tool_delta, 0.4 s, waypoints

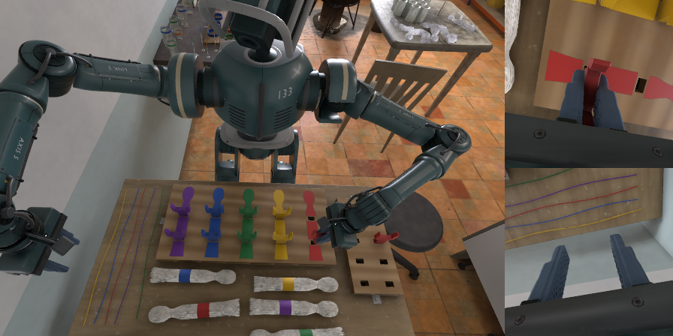R -382 549 146, 0 100 1, -2 1 -100, 46. L 215 710 244, -33 94 1, 2 0 100, 11. Base. Camera 771, 2 83 56, 100 -2 0

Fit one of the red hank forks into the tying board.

R500500502 L504500501501500500489 B500500500
